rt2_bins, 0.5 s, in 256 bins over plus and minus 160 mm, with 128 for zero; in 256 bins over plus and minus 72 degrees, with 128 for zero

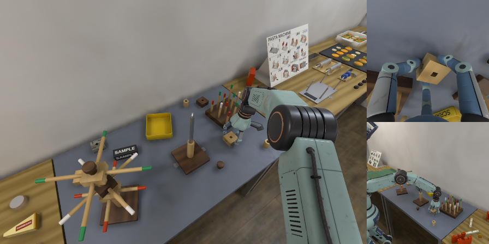R 612 77 22, -10 11 -99, -68 72 15, 45, tips 0 -26 146, 29 13 149, -31 13 149. Base. Head 11 48. Camera 50 225 721, 65 13 -74, 19 -98 0

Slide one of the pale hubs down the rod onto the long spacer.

0 126 133 171 128 128 128 200 128 128 128 128 128 128 128 128 128 128 128 128 128 128
